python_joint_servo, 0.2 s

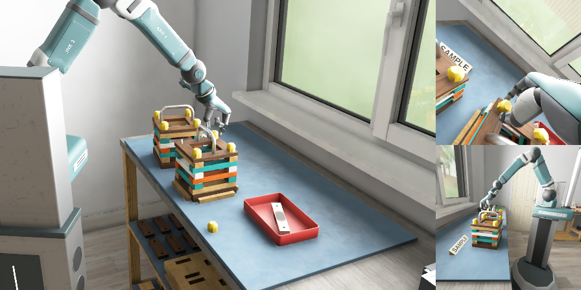R joints 57 27 110 12 6, 372 -449 175, -1 13 -99, 47 -88 -11, 14, tips 9 26 124, 16 66 125, 7 44 67. Torso joints 663. Base. Camera -1036 -506 714, 92 3 -38, 4 -100 3
arm.servo_j([0.997, 0.479, 1.923, 0.207, 0.100])
arm.gripper.move(0.014)
arm.move_thumb(0.009, 0.026, 0.124)
arm.move_index(0.016, 0.066, 0.125)
arm.move_middle(0.007, 0.044, 0.067)
torso.move(0.663)
base.move(0.000, 0.000, 0.000)

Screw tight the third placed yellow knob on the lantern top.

arm.servo_j([0.976, 0.479, 1.917, 0.205, -0.222])
arm.gripper.move(0.016)
arm.move_thumb(0.011, 0.023, 0.124)
